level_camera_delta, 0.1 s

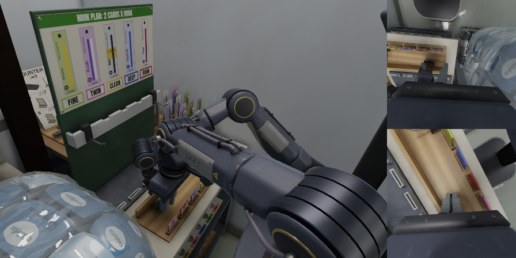R -47 652 590, 29 94 20, 58 0 -82, 4. L -30 499 419, -8 100 4, -50 0 -87, 17. Base. Camera 721, 4 54 84, 100 -8 0

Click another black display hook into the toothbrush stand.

R500462500501500501496 L500500500 B500500500
